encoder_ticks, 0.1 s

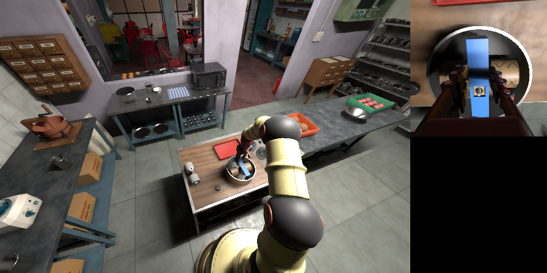R joints 9 27 36 80 0 38 -27, 632 -91 150, -1 0 -100, 30 -95 0, 33. Torso joints 354. Base. Camera 61 188 1026, 69 -2 -72, -3 -100 0
2148,2350,2455,2956,2051,2479,1744,33,354,0,0,2048

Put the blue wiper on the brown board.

2147,2322,2443,2967,2051,2508,1745,1,354,0,0,2048
